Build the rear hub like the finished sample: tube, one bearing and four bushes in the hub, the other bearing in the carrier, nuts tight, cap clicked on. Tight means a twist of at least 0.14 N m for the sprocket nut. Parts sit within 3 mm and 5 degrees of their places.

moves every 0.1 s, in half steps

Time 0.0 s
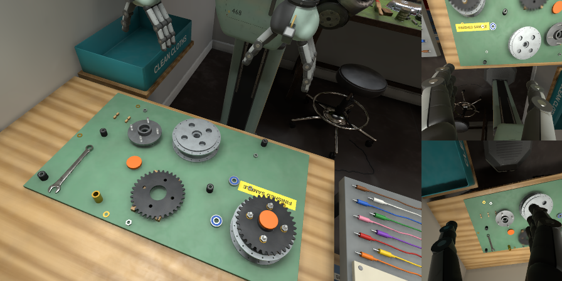C550 R461585419500600500589499454126t500425645i523574647m500574647r477574647e438502490 L545575372500600500411500546126t500576645i523426647m500426647r477426647e617495397

R501498502 L501498502
R501492502 L501492502
R503480501e501482497 L501480502e497482499
R503464501e500466496 L503466501e497466497
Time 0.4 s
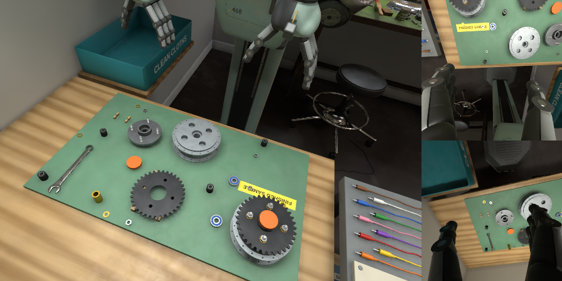C550 R461582419501600499589499454126t500425645i523574647m500574647r477574647e438501490 L545572371500600500411500546126t500576645i523426647m500426647r477426647e617493397

R503458503e499458496 L503458503e499458496
R501466504e499464496 L503466503e498466494
R501480502e499480496 L501480502e497480497
hold
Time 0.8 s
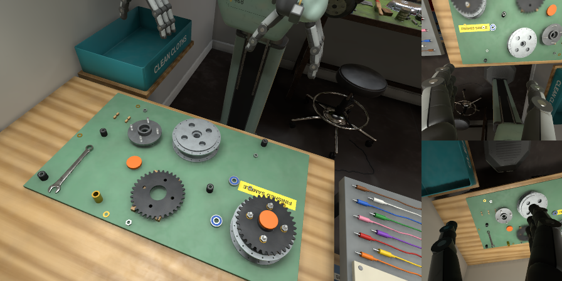C550 R461577419501600500589499454126t500425645i523574647m500574647r477574647e438493490 L546566372500600500411500546126t500576645i523426647m500426647r477426647e618486397

hold
hold
hold
hold
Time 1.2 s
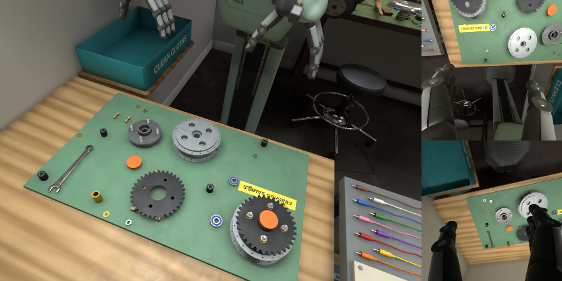C550 R461577419501600500589499454126t500425645i523574647m500574647r477574647e438493490 L545566372500600500411500546126t500576645i523426647m500426647r477426647e617486397

B505502503
B515506509
B528512516
B538516522
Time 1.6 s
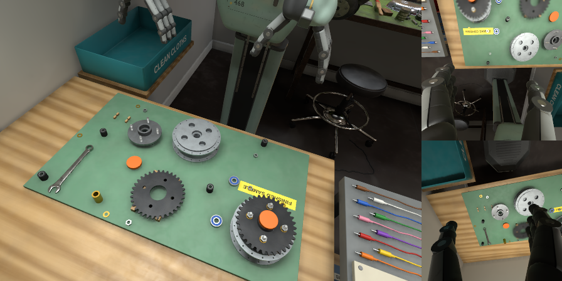C550 R462576408501600499590499457126t500425645i523574647m500574647r477574647e437493480 L549565364500600499410501543126t500576645i523426647m500426647r477426647e619486392

B545519526
B546520527
B541518525
B531514519
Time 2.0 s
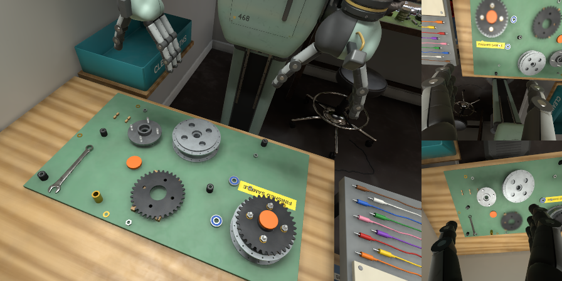C550 R468577378501600500593500464126t500425645i523574647m500574647r477574647e437493451 L558567340500600500407500536126t500576645i523426647m500426647r477426647e626486376

R502494516 B520508512
hold
hold
hold
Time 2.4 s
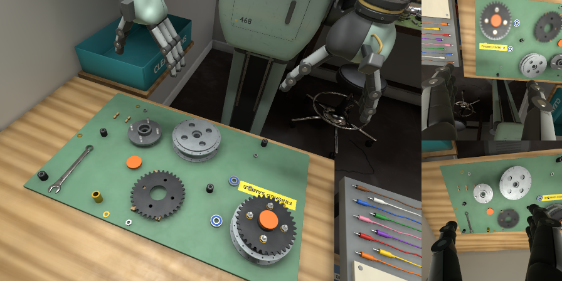C550 R470576376500600499594499465126t500425645i523574647m500574647r477574647e437493443 L559566339500600499406500535126t500576645i523426647m500426647r477426647e628486373

hold
hold
hold
hold
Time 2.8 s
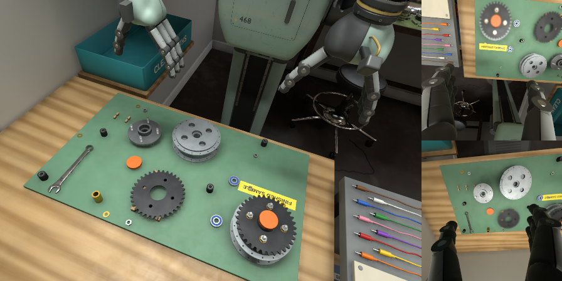C550 R469577375501600500594499465126t500425645i523574647m500574647r477574647e438493443 L559566338500600500406500535126t500576645i523426647m500426647r477426647e627486373

hold
hold
hold
E496503
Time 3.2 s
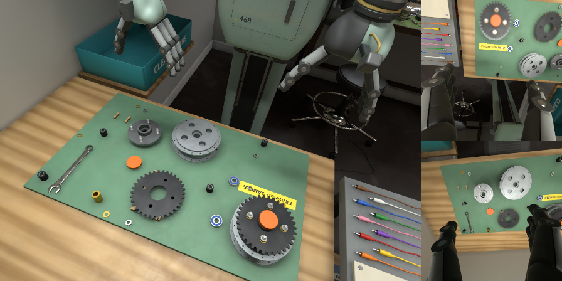C550 R469576375501600500594499465126t500425645i523574647m500574647r477574647e438493443 L559566339500600500406500535126t500576645i523426647m500426647r477426647e628486373

E481518
E462537
E452547
E460538
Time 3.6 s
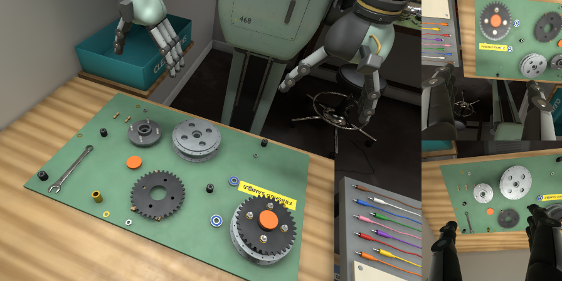C550 R469577375501600500594499465126t500425645i523574647m500574647r477574647e438493443 L559566338500600500406500535126t500576645i523426647m500426647r477426647e627486373

hold
hold
hold
hold
hold
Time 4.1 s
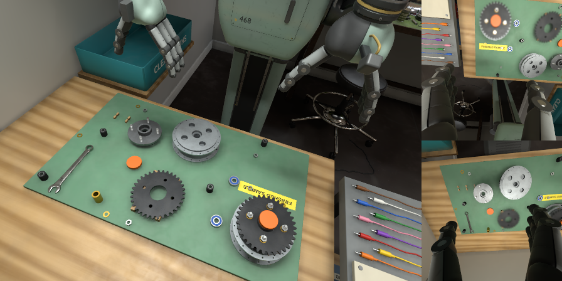C550 R469577375501600500594499465126t500425645i523574647m500574647r477574647e438493443 L559566338500600500406500535126t500576645i523426647m500426647r477426647e628486373

hold
R495504503500492500500 L503508501500490500500
R485512505500484500500 L504522498500478500500
R470524508500470500500 L505540496500462500500
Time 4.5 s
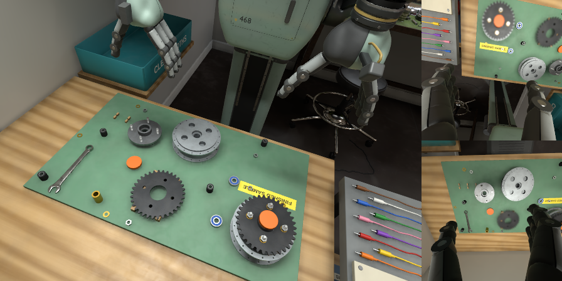C550 R467579376501600500596499473126t500425645i523574647m500574647r477574647e437494443 L560569338500600500403500524126t500576645i523426647m500426647r477426647e628488371

R458534509500458500500 L506554495500450500500
R447540510500448500500 L508564494500440500500
R443542510500444500500 L508564494500436500500
R443544510498442501500e466538508 L510566493500436500500e504534467
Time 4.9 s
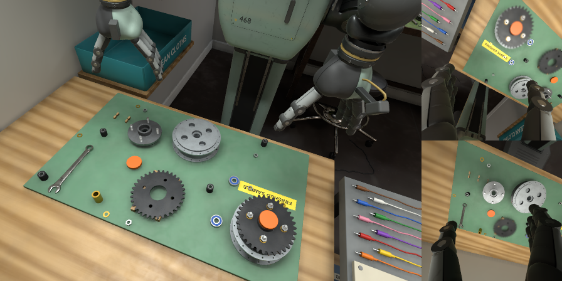C550 R455588377501600500599499512126t500425645i523574647m500574647r477574647e431499446 L561583336500600500402500479126t500576645i523426647m500426647r477426647e630495363

R444546512498444501500 L510566493500436500500e501532470
R442546513501442502500 L508566494498436501500
R444544512501442502500 L508566494498436501500
R445544511498442501500e470542508 L510564493500438500500
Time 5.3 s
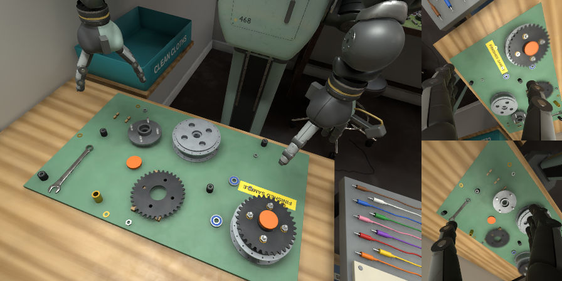C550 R443598380501600500585499552126t500425645i523574647m500574647r477574647e425506449 L562598334500600500423500436126t500576645i523426647m500426647r477426647e631503357

R444544509498442501500e470544508 L509564491500438500500
R441546511501442502500e478536506 L507564492499438498500
R443544510501442502500e478540506 L508560494499442498500
R448540512500446500500e479540508 L507544497500456500500
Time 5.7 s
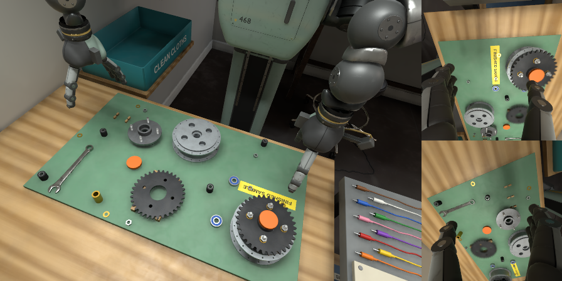C550 R430608381501600500555500583126t500425645i523574647m500574647r477574647e419516451 L564611332501600500457500410126t500576645i523426647m500426647r477426647e630511351

R454536511498452501500e483534506 L505526497498472501500
R468526507499464503500e487528502 L504512500498486501500
R480514505501478502500e492520497
R493504503500490500500
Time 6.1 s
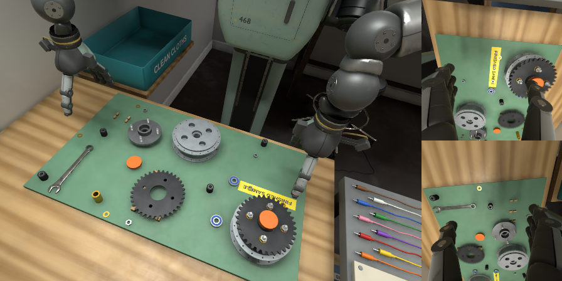C550 R423614383500600500535500594126t500425645i523574647m500574647r477574647e416522453 L564614332500600500466500406126t500576645i523426647m500426647r477426647e631514349

hold
R503498501
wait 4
L504498503
R504496503
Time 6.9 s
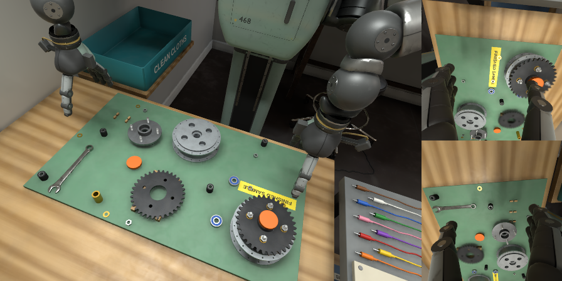C550 R423614383500600500534500594126t500425645i523574647m500574647r477574647e416523453 L564614332500600500466500406126t500576645i523426647m500426647r477426647e631513350

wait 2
R503498501
hold
Ri500502499r500502499
Ri500510496r500510496
Ri500517491r500517491
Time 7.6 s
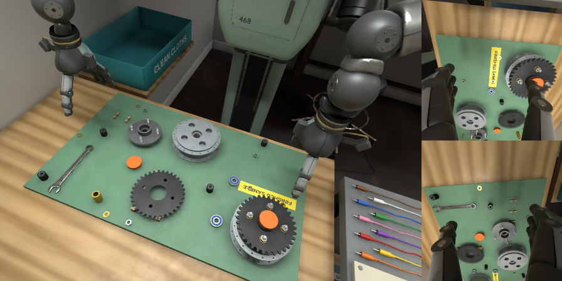C550 R423614383500600500534500594126t500425645i523577646m500574647r477577646e416522453 L564614332500600500466500406126t500576645i523426647m500426647r477426647e631513350

Ri500515492r500515492
Ri500516490r500516490
Ri500515489r500515489
hold
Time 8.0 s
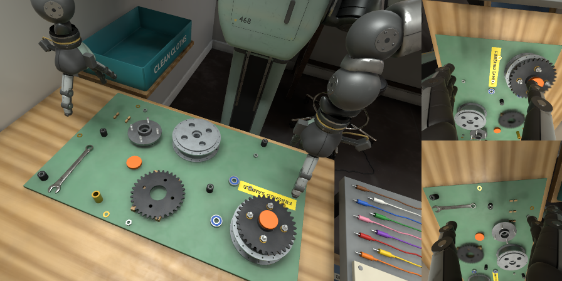C550 R423614383500600500534500594126t500424645i523598633m500574647r477598633e416522453 L564614332500600500466500406126t500576645i523426647m500426647r477426647e631513350

hold
hold
R505502491t500504500m500497500
R507506479t500507500m500493500
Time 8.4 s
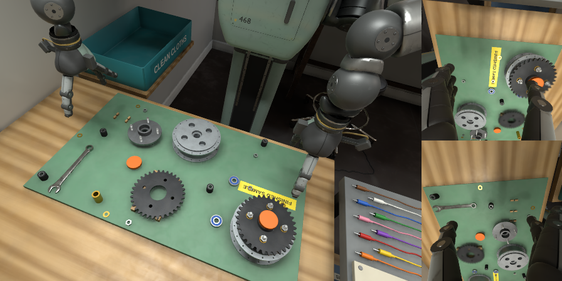C550 R424614381500600500534500594126t500427645i523601631m500572647r477601631e416522452 L564614332500600500466500406126t500576645i523426647m500426647r477426647e631513350

R512510470500498500500t500509500m500491500 L503498501
R514512464t500510500m500490500
R515512462t500509500m500490500
R515512462t500508500m500489500
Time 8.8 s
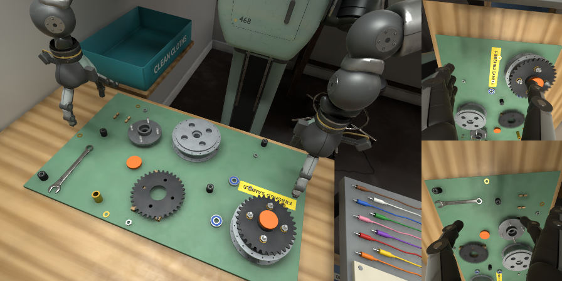C550 R426617373500600500534500594103t500438646i523601631m500559647r477601631e418521444 L564614332500600500466500406126t500576645i523426647m500426647r477426647e631513350

R513512463t500506499m500489499e506514457
R513512463498498501500t500506499m500489499e506518457
R514514464t500507500m500490500
R513512463t500508500m500489500
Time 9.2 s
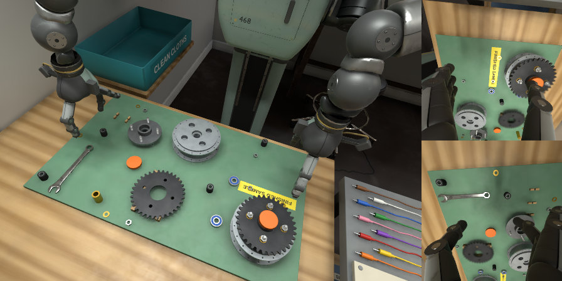C550 R429620365500600500533500594083t500445645i523601631m500546646r477601631e420524435 L564614332500600500466500406126t500576645i523426647m500426647r477426647e631513350

R513512463t500508500m500489500
R513512463500498500500t500509500m500488500
R513512463t500509499m500488500
R513514463t500509499m500488500
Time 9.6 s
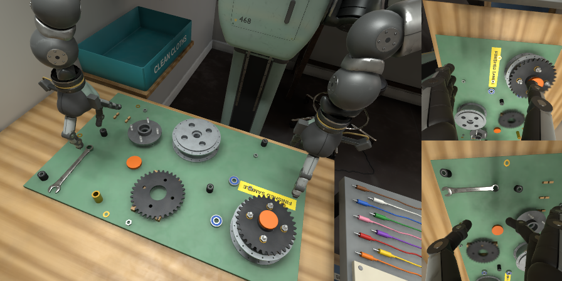C550 R431623356500600500532500595060t500454645i523601631m500532647r477601631e423525426 L565614332500600500466500406126t500576645i523426647m500426647r477426647e631513350

R513512463t500509500m500494500
R513512463t500509500m500495500e514524460
R513512463t500510500m500496500
R511514463500498500500t500511500m500497500
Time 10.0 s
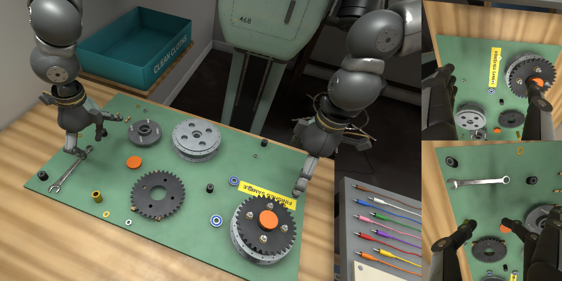C550 R433626348500600500532500595043t500464645i523601631m500525646r477601631e426528418 L565614332500600500466500406126t500576645i523426647m500426647r477426647e631513350

R513512463m500499500
R513512463t500506499i500501499m500489497r500501499
R513512463t500501500i500502498m500499500r500502498
R513512463t500503500m500502501
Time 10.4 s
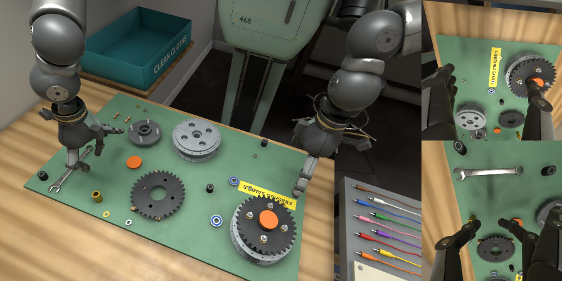C550 R435629339500600501531499595032t500471645i523600631m500520646r477600631e432531409 L565614332500600500466500406126t500576645i523426647m500426647r477426647e631513350

R513512463498498501500t500504500i500502498m500498500r500502498
R513512463t500512497i500499501m500484494r500499501
R514514464t500501500i500502498m500502500r500502498
R512512465t500500501i500503497r500503497
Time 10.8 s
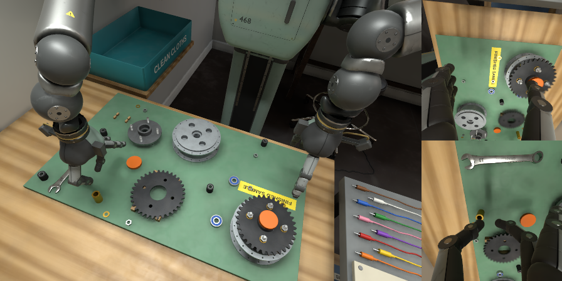C550 R438633330500600500530500595022t500477644i523600632m500516644r477600632e438534401 L565614332500600500466500406126t500576645i523426647m500426647r477426647e631513350

R511512463
R510514466499498498500i500504497r500504496
R509520478
R504522489498500501500i500502498
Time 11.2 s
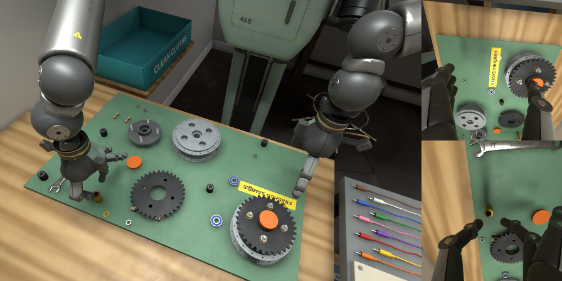C550 R440637324500600500530500596031t500475645i523602629m500523646r477600632e444538395 L565614331500600500466500406126t500576645i523426647m500426647r477426647e631513350

R501514497
R499504503
hold
hold
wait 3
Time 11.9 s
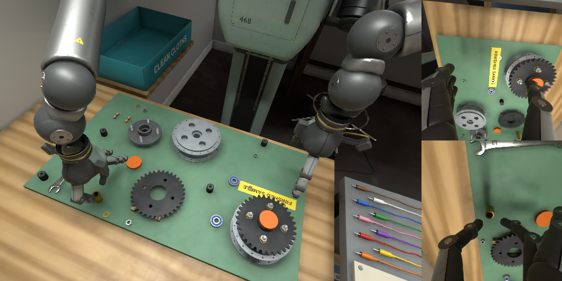C550 R440638323500600500530500595031t500475645i523602629m500524646r477600632e445540394 L565614332500600500466500406126t500576645i523426647m500426647r477426647e631513350

hold
hold
R500498504
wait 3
Li500498499r500498499
Li500491496r500491496
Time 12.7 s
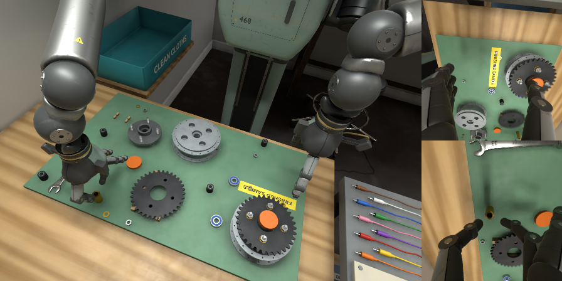C550 R440638324500600500530500595031t500475645i523602629m500524646r477600632e444540394 L565614332500600500466500406126t500576645i523425646m500426647r477425646e631513350

Li500483491r500483491
Li500481489r500481489
Li500481487r500481487
Li500486490r500486490
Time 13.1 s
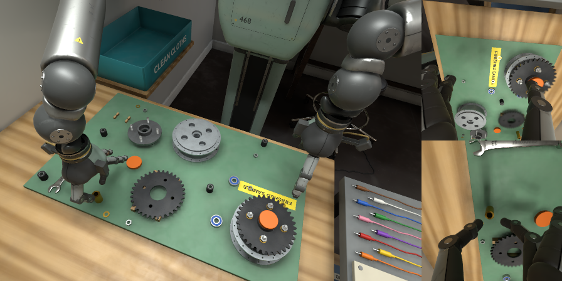C550 R440638324500600500530500595031t500475645i523602629m500524646r477600632e444540394 L565614332500600500466500406126t500576645i523403633m500426647r477403633e631513350

Li500492494r500492494
hold
hold
R496504502 Lt500496500m500504500
R494512501 Lt500493500m500507500
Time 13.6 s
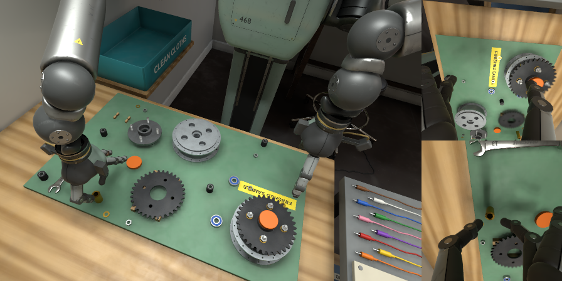C550 R439639324500600500530500595031t500475645i523602629m500524646r477600632e445540394 L565614332500600500466500406126t500573645i523398629m500429647r477398629e631513350

R494520501 Lt500491500m500509500
R496526500t500502500m500499501r500503497e506530490 Lt500490500m500510500
R498524501t500505500m500496501e506532490 Lt500491500m500510500
R499516503t500505500m500495500 Lt500492500m500511500
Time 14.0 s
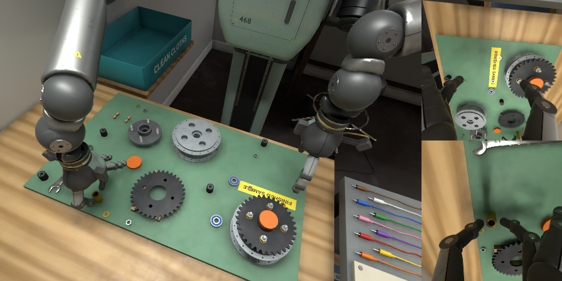C550 R438644323500600500530500595027t500477645i523602629m500522647r477600632e445545393 L565614331500600500466500406103t500562646i523398629m500441647r477398629e631513350

R502508504t500505500m500494500r500503497 Lt500494500m500511500
R502502504t500505500m500494500 Lt500494500m500511500
Rt500505500m500494500 Lt500493499m500511497
Rt500505500m500494500 Lt500493499m500511493
